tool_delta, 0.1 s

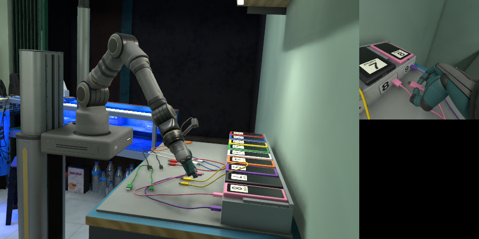R 68 321 913, 53 85 0, -2 2 -100, 3, tips 15 27 90, 15 48 92, 5 38 53. Base. Camera 1250, 1 17 99, 100 -6 0

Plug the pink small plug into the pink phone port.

R497555498491503513497t501508497i501493497m500500500 B500500500
